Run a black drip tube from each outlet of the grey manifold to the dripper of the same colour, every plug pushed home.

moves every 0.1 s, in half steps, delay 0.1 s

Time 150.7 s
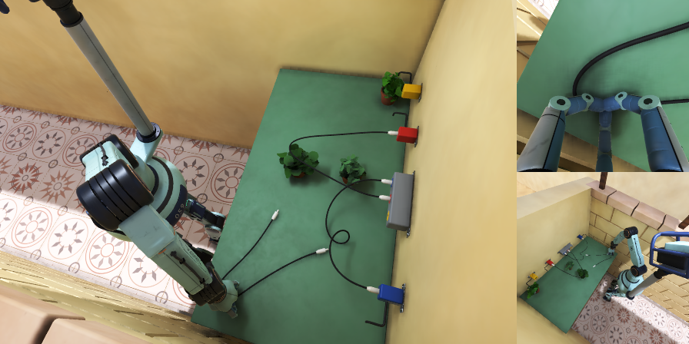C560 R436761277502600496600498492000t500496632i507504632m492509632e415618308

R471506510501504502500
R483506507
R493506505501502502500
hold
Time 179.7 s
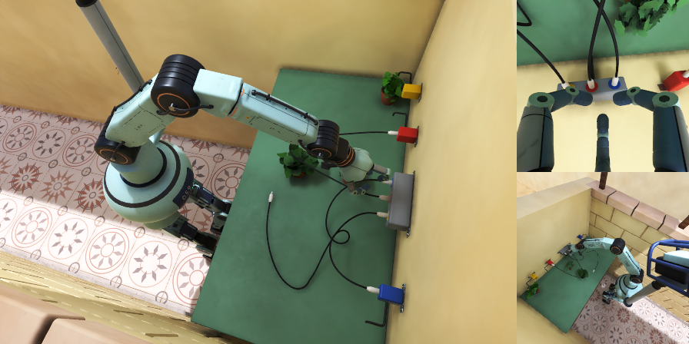C560 R553707353560580493562460567033t500476633i521512633m479512632e441614373

B498536500
B498537500
B498538500
B499538500
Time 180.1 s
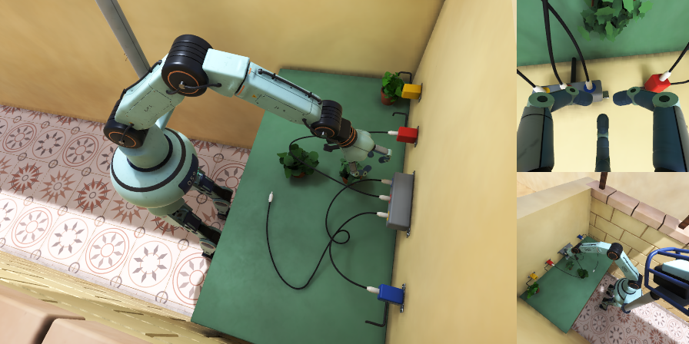C560 R556707366560580493562460567033t500476633i521512633m479512632e444614385

B499539500
B498540500
B498539500
B498539500
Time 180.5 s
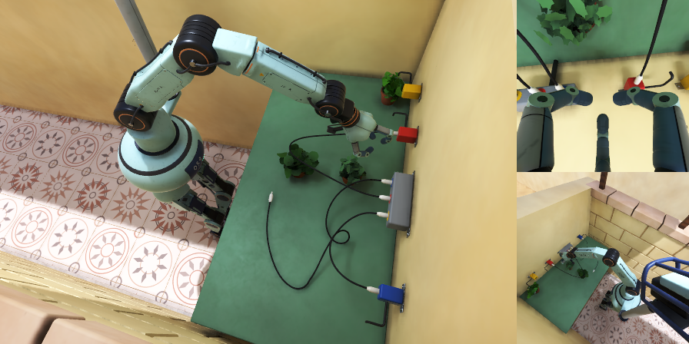C560 R561707382559580493562460567033t500476633i521512633m479512632e448614401

B498538500
B498536500
B498535500
B498534500
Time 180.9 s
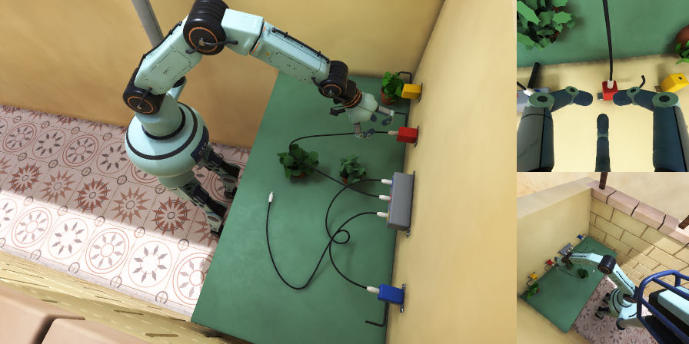C560 R565707399559580493562460567033t500476633i521512633m479512632e452614417

B499532500
B499529500
B499526500
B499524500
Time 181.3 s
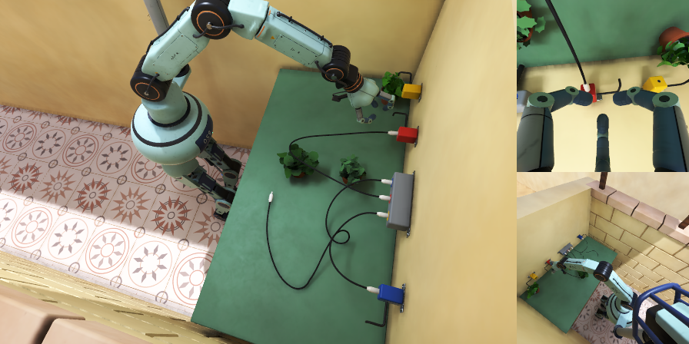C560 R568707412559580493562460567033t500476633i521512633m479512632e455614431

B499521500
B499518500
B499515500
B499512500
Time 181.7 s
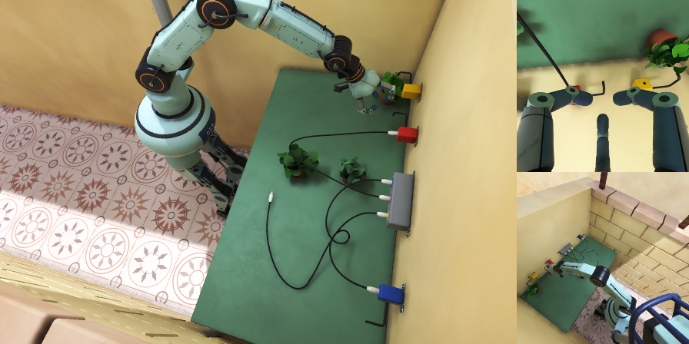C560 R570707421559580493562460567033t500476633i521512633m479512632e457614440

B500509500
B500505500
hold
hold
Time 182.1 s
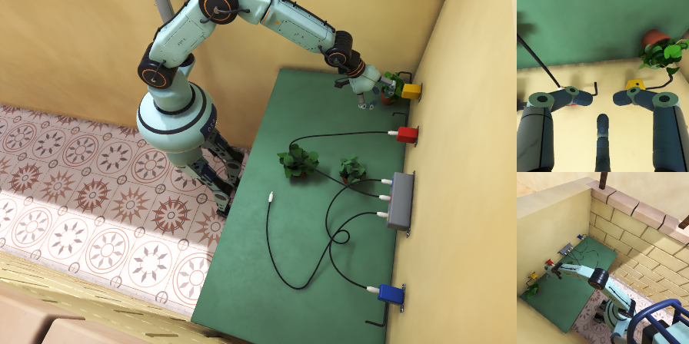C560 R571707425559580493562460567033t500476633i521512633m479512632e458614444

hold
hold
hold
R480496492491494501500
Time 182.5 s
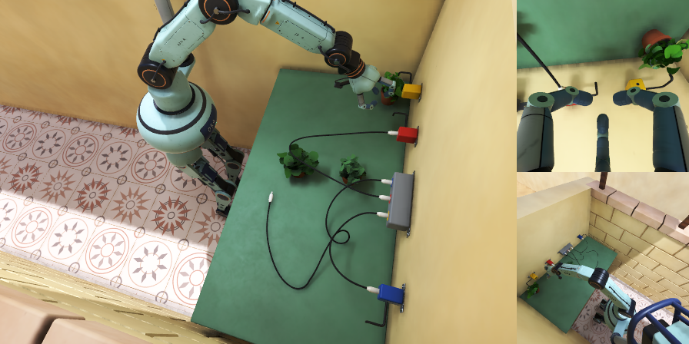C560 R571707425560580493562460567033t500476633i521512633m479512632e458614444

R459492482480488502500
R439490472468480500500
R427492465461472500500
R422496461458466500500
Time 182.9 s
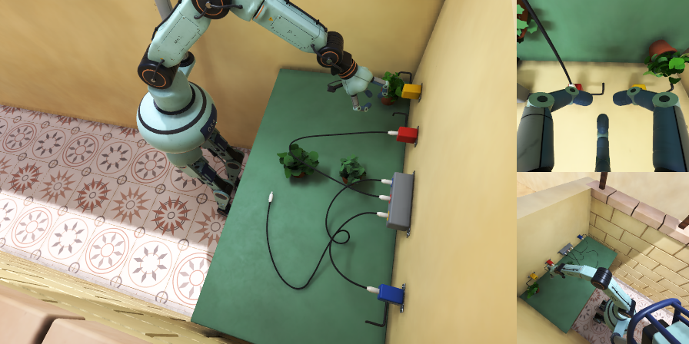C560 R563706421560579487556470577033t500476633i521512633m479512632e453609444

R424502460462460497500
R427506458463458496500
R430508456466458497500
R437510458471460496500
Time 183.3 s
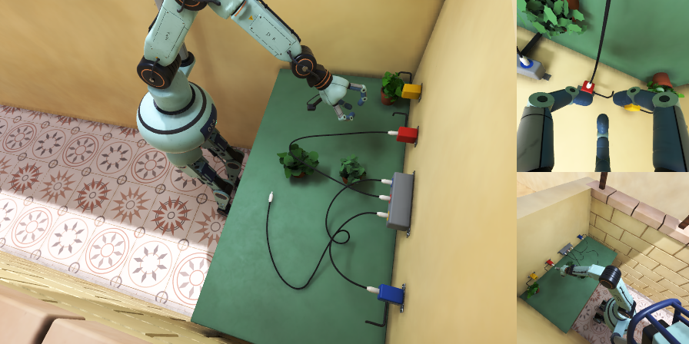C560 R545706411568572483527497596033t500476633i521512633m479512632e441599440

R442512462479462498500
R444514461484462499500
R445514463488462501500
R447516461492462503500
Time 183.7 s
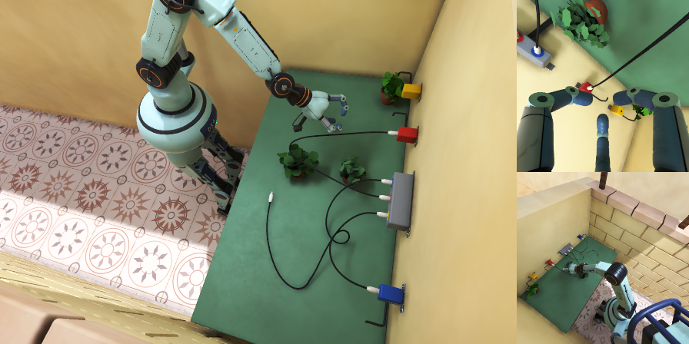C560 R534708404573568491502511599033t500476633i521512633m479512632e437598435

R446516460495462503500
R447518459497460507500
R447520459500456510500
R446522457497454514500
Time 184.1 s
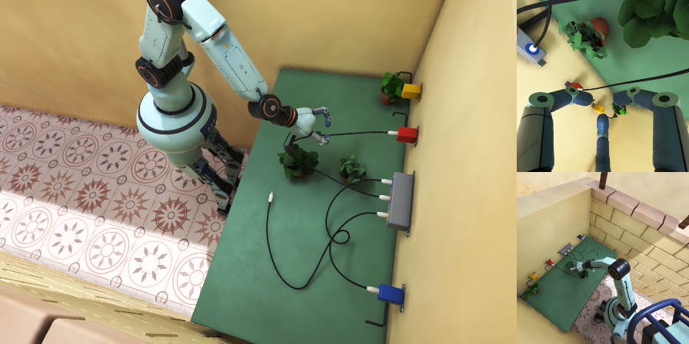C560 R521711395570570512469515594033t500476633i521512633m479512632e434601422

R445524455497454517500
R445524455496454522500
R444526454492452527500
R445528453490452531500
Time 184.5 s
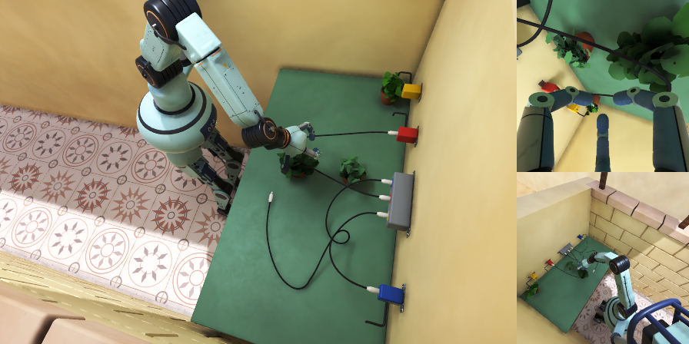C560 R510716387555578530441512580033t500476633i521512633m479512632e434605414

R445530453489456537500
R443532449488462540500
R439538447487468538500
R436544447495486528500
